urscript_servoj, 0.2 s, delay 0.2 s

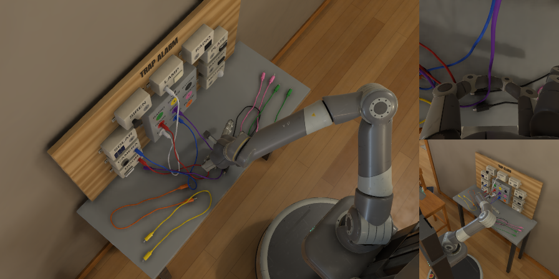R joints 45 48 86 120 120 -71 0, 593 150 24, 43 0 -91, 11 -99 5, 0, tips 0 -12 158, 30 124 157, 0 8 161, -30 125 157. Torso joints 497. Base. Camera 234 574 1490, 26 -28 -92, -70 -71 3
servoj([0.7875, 0.8455, 1.5087, 2.0883, 2.0881, -1.2415, 0.0040])
rq_move(255)
set_thumb([0.000, -0.012, 0.158])
set_index([0.030, 0.124, 0.157])
set_middle([0.000, 0.008, 0.161])
set_ring([-0.030, 0.125, 0.157])
set_torso([0.497])
set_base([0.000, 0.000, 0.0000])

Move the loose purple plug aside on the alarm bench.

servoj([0.8460, 0.7990, 1.5769, 2.1226, 2.1103, -1.2303, 0.0087])
set_thumb([0.000, -0.009, 0.156])
set_index([0.030, 0.117, 0.163])
set_middle([0.000, 0.000, 0.157])
set_ring([-0.030, 0.117, 0.164])
set_base([0.000, 0.000, 0.0001])
